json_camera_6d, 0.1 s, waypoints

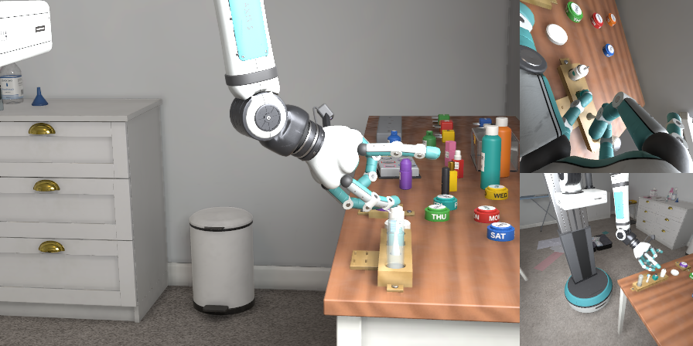R 203 18 1322, 82 41 40, 35 21 -91, 158, tips 0 -119 127, -20 7 94, 69 95 130, -19 26 149, -32 -10 149. Base. Camera 433, -2 -98 -22
{"arm": {"position": [0.203, 0.018, 1.322], "rotation": [0.459, -0.888, -0.025, 0.349, 0.206, -0.914], "gripper": 0.158, "thumb": [0.000, -0.119, 0.127], "index": [-0.020, 0.007, 0.094], "middle": [0.069, 0.095, 0.130], "ring": [-0.019, 0.026, 0.149], "little": [-0.032, -0.010, 0.149]}, "base": [0.000, 0.000, 0.000]}

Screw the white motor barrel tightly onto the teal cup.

{"arm": {"position": [0.203, 0.013, 1.320], "rotation": [0.472, -0.879, 0.066, 0.384, 0.138, -0.913], "gripper": 0.157, "thumb": [0.000, -0.119, 0.127], "index": [-0.020, 0.007, 0.094], "middle": [0.069, 0.095, 0.129], "ring": [-0.019, 0.026, 0.148], "little": [-0.031, -0.010, 0.148]}, "base": [0.000, 0.000, 0.000]}
